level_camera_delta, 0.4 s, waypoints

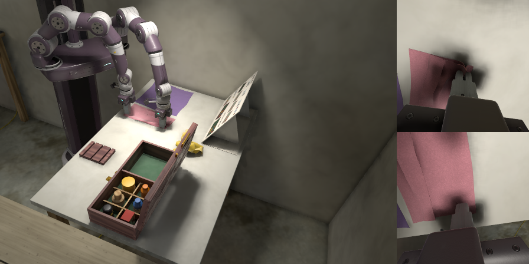R -281 1036 1313, 1 100 0, -35 0 -94, 0. L -81 1046 1234, 1 100 -1, -36 0 -93, 3. Base. Camera 1060, 7 66 75, 99 -11 0

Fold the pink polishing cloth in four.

R507497503500500500538 L500502500500500500501 B500500500
